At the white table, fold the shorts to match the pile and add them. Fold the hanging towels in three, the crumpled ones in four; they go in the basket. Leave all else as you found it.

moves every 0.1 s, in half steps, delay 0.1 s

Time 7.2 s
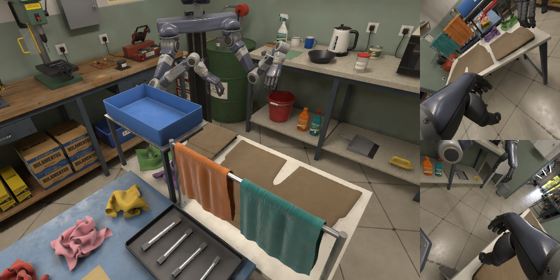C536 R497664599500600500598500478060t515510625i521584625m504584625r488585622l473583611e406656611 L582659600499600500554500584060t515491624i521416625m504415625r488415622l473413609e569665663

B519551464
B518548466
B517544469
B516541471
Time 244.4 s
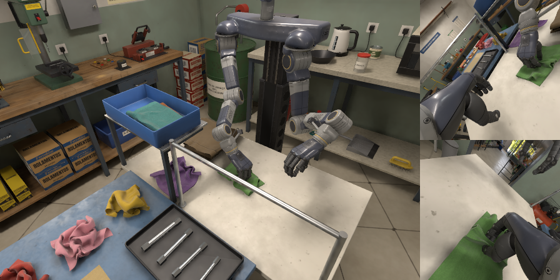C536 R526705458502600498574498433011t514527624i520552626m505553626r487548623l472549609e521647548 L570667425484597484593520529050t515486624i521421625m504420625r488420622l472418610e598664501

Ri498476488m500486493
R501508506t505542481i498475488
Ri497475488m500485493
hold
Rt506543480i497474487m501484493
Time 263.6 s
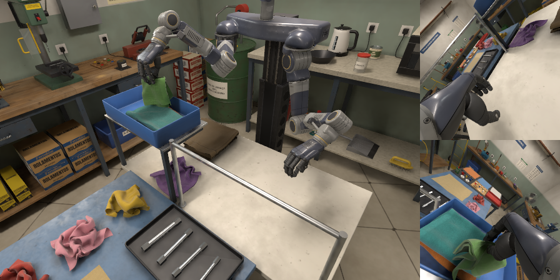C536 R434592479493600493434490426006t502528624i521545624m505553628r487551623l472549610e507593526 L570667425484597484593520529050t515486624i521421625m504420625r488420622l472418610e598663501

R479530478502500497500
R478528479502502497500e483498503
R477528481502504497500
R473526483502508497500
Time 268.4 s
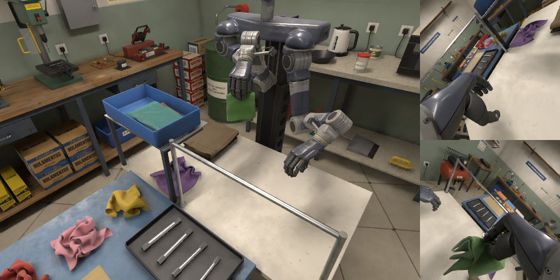C536 R525615477493598484462482409007t505529624i521547625m504554629r487550623l472549610e560627550 L571667425484597484593520529050t515486624i521421625m504420625r488420622l472418610e598664501

R540594509504498498500r502492496e496560554
R535594510504498498500e491556550
R529592511504498498500e474560546
R523592512506500499500e456562540
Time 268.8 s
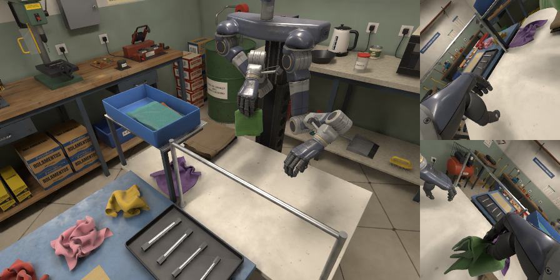C536 R533636479495599487463486408007t505529624i521547625m504554629r487550623l472549610e560640563 L570667425484597484593520529050t515486624i521421625m504420625r488420622l472418610e598664501

R519594511507500497500e446560537
R517596510505500496500e453552538
R513592509504500498500e457544536
R511584508504500498500e456536530
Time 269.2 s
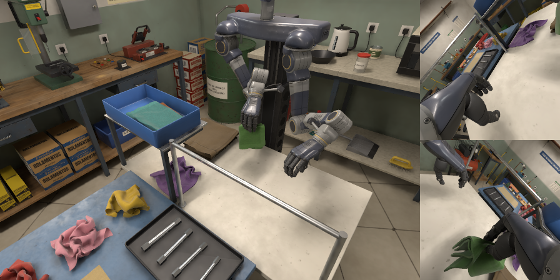C536 R538657481496600491463490408007t505528624i521547625m504553629r487550623l472549610e550653572 L570667425484597484593520529050t515486624i521421625m504420625r488420622l472418610e598663501

R507566507504500498500
R504550505
R500534500501500498500
R499526494504500498500
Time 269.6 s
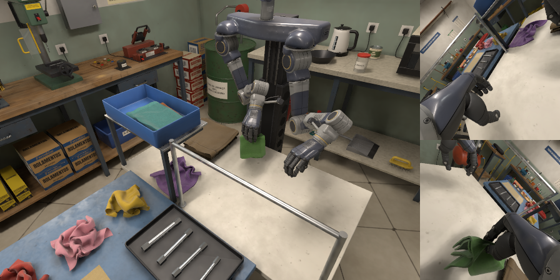C536 R539671482497600493463493408007t505528624i521547625m504553629r487549623l472549610e543659577 L570667425484597484593520529050t515486624i521421625m504420625r488420622l472418610e598664501

R495524486
R491530481503500500500
R489532477504500498500
R489532475
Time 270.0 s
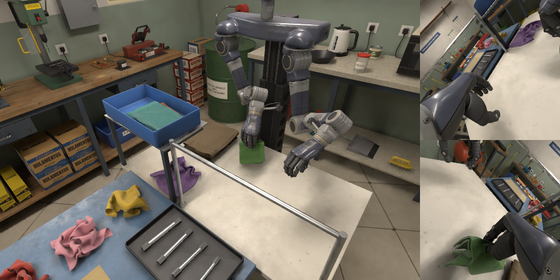C536 R538677478498600496463496407007t505528624i521547625m504553628r487549623l472549610e542659576 L570667425484597484593520529050t515486624i521421625m504420625r488420622l472418610e598664501

R487528471
R485524467500500500500
R484522464
R485522462501500498500
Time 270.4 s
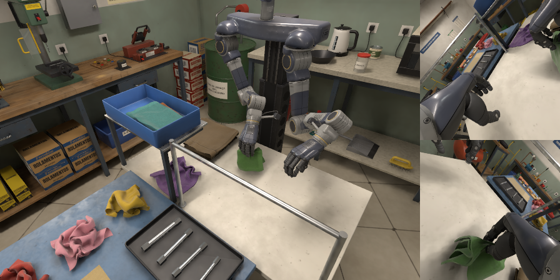C536 R534684471499600497463497407007t505528624i521547625m504553628r487549623l472549610e542658572 L570667425484597484593520529050t515486624i521421625m504420625r488420622l472418610e598664501

R484522464
R484522464500500500500
R484524464
R486526465
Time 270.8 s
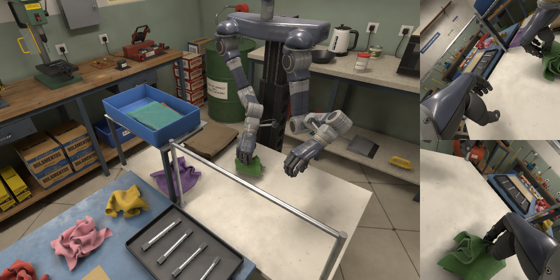C536 R531689462499600498463498407007t505528624i521547625m504553628r487549622l472549610e541655565 L570667425484597484593520529050t515486624i521421625m504420625r488420622l472418610e598664501

R487526466
R486526468
R487526471
R489524475
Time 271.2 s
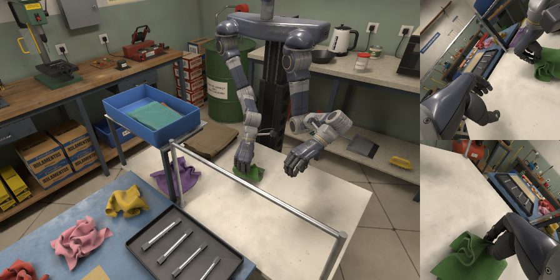C536 R528696454499600498463498407007t505528624i521547625m504553628r487549622l472549610e539651559 L570667425484597484593520529050t515486624i521421625m504420625r488420622l472418610e598664501

R491520481
R494514488
R496508495
hold
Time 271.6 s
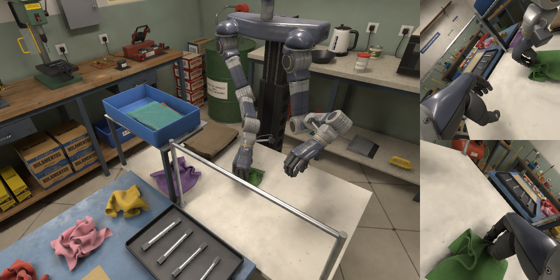C536 R526700450499600498463498407007t505528624i521547625m504553628r487549622l472549610e537649555 L570667425484597484593520529050t515486624i521421625m504420625r488420622l472418610e598664501

hold
R501496508e509500504
R504494515e512504511
R508490523
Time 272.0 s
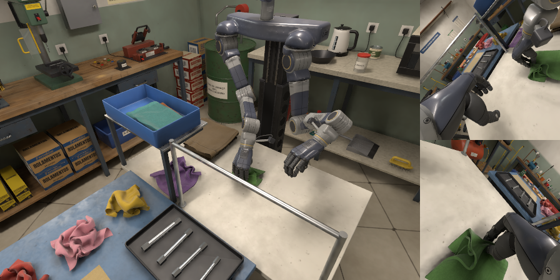C536 R526700450500600498463498407007t505528624i521547625m504553628r487549622l472549610e538649555 L570667425484597484593520529050t515486624i521421625m504420625r488420622l472418610e598664501

R510490527
R512492531
R511496533
R511498533
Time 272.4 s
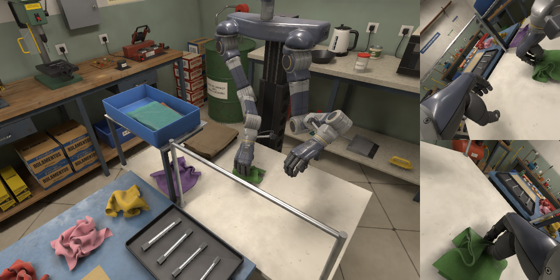C536 R529698456499600498463498407007t505528624i521547625m504553628r487549622l472549610e540652560 L570667425484597484593520529050t515486624i521421625m504420625r488420622l472418610e598664501

R511500533
R512500531
R512502528
R508504523
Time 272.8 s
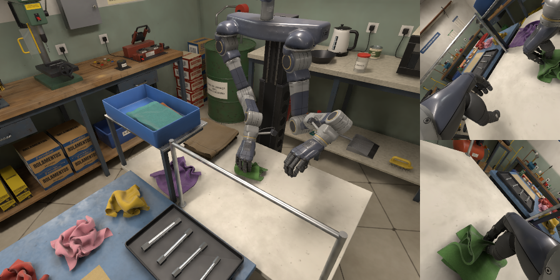C536 R531698462499600498463498407007t505528624i521547625m504553628r487549622l472549610e540655566 L570667425484597484593520529050t515486624i521421625m504420625r488420622l472418610e598664501

R504504518
R502502511
hold
hold
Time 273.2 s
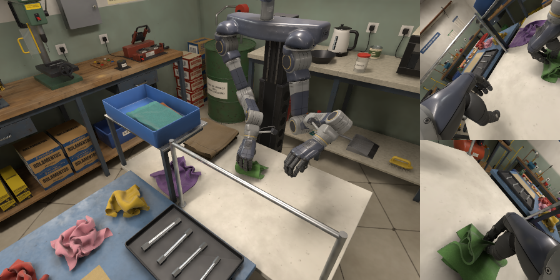C536 R532699465499600498463498407007t505528624i521547625m504553628r487549622l472549610e540657569 L570667425484597484593520529050t515486624i521421625m504420625r488420622l472418610e598664501

hold
Rt514546480i497479489m501483490r501494497l500501500
Rt512535487i499491495m500493494r500502499l499507501
Rt510509498i500514501m500512497r499521502l498520502
Rt510488500i501528501m501524499r500526500l499527500
Rt510481501i500528500m501518498r500524498l502524498
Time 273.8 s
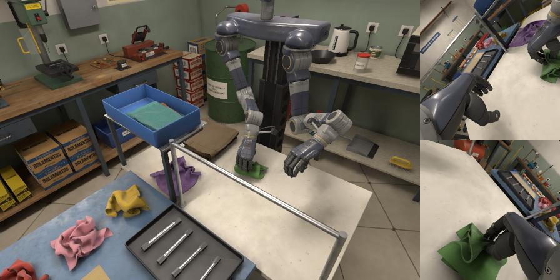C536 R532699465499600498463498407013t508532624i522557626m504562627r486562624l470562611e540657569 L570667425484597484593520529050t515486624i521421625m504420625r488420622l472418610e598664501

Rt506480500i498523498m500517498r502512498l502514498
Rt502492500i498509499m500507499r501506499
Rt499500500i499501500m500502500
Rr500501500l500501500
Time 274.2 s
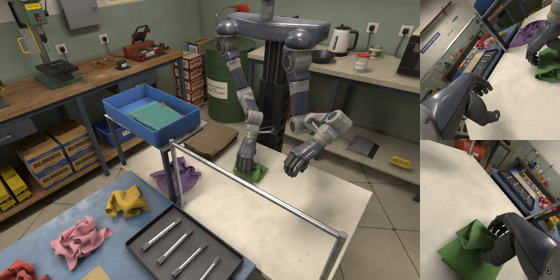C536 R532699465499600498463498407054t516512624i521582625m504581625r487580622l472581609e540657569 L570667425484597484593520529050t515486624i521421625m504420625r488420622l472418610e598664501

R500498503
Ri500499500
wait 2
R500488503
R500478503
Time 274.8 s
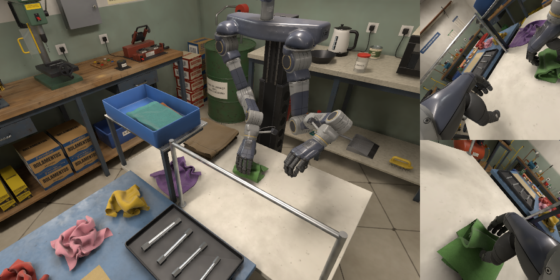C536 R532699465499600498463498407050t515514625i521580625m504579625r487580622l472582609e540657569 L570667425484597484593520529050t515486624i521421625m504420625r488420622l472418610e598664501

R502468504
R502462504
R501460506
R501462508
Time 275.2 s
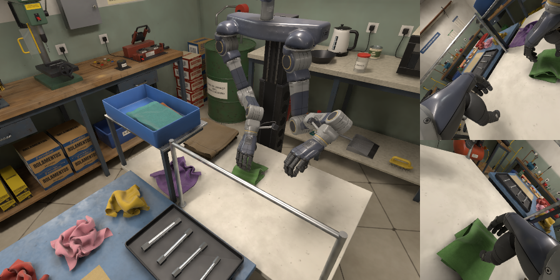C536 R533692465499600498463498407050t515514625i521580625m504579625r487580622l472582609e541656568 L570667425484597484593520529050t515486624i521421625m504420625r488420622l472418610e598664501

R504462515
R508464523
R512468531
R513472537
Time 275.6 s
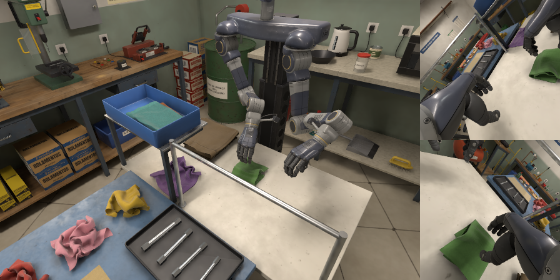C536 R534684469499600498463498407050t515514625i521580625m504579625r487580622l472582609e541656569 L570667425484597484593520529050t515486624i521421625m504420625r488420622l472418610e598664501

R515476541e508506523
R515480541
R513484537
R509490529
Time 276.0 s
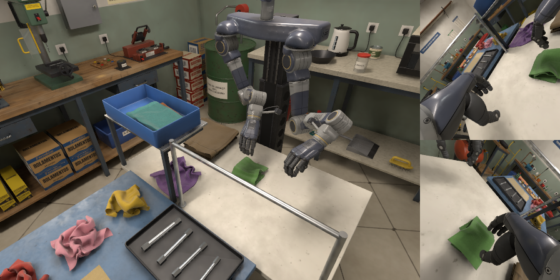C536 R537679477499600498463498407050t515514625i521580625m504579625r487580622l472582609e542658574 L570667425484597484593520529050t515486624i521421625m504420625r488420622l472418610e598664501

R505496516
R503498507
hold
hold
R503506502496504502500t500504500i500496500m500496500r500496500l500496500
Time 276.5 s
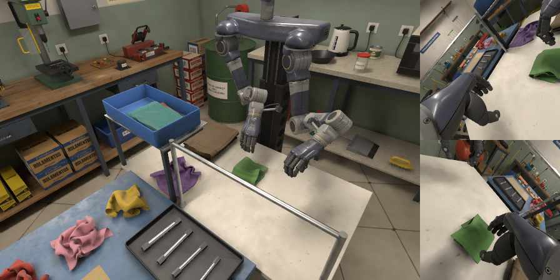C536 R538678480499600498463498407050t515514625i521580625m504579625r487580622l472582609e542659577 L570667425484597484593520529050t515486624i521421625m504420625r488420622l472418610e598664501

R508514503495510504500t500506500i500497500m500498500
R512524504492514504500t501518497i500491499m500495499
R515532503490516503500t500505499i500497500m500498500
R514538505492518504500t500496500i500501500m500499500e483510513
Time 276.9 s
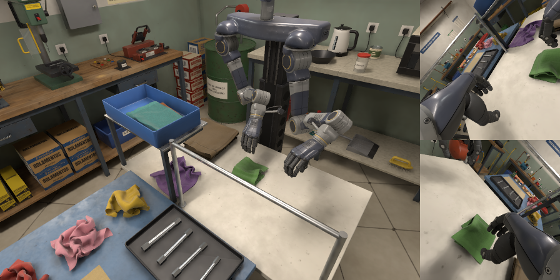C536 R540681479497600494457494410039t515522624i521575625m504576625r487577622l472578609e541660579 L570667425484597484593520529050t515486624i521421625m504420625r488420622l472418610e598664501

R514540505491518506500
R510542503492516504500t500495501i500502500
R512542501493512503500
R507542500496510502500
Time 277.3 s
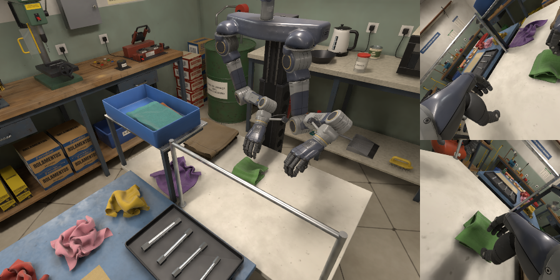C536 R542690479493599489446487417042t515519624i521576625m504575625r487576622l472578609e539662581 L570667425484597484593520529050t515486624i521421625m504420625r488420622l472418610e598664501

R504542501496510502500
R502540501
R500536503499504502500
R499528502
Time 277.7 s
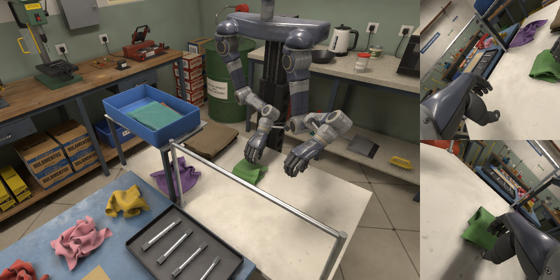C536 R543700479490599487441484421042t515518624i521576625m504575625r487576622l472578609e539662582 L570667425484597484593520529050t515486624i521421625m504420625r488420622l472418610e598664501

R500520500500502500500
R502510501
hold
hold
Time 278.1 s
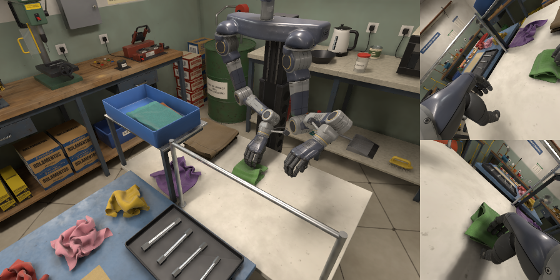C536 R543705479489599487439483422042t515518624i521576625m504575625r487576622l472578609e539662581 L570667425484597484593520529050t515486624i521421625m504420625r488420622l472418610e598664501

hold
R499506502
R499510502i500499501
R500508503
hold
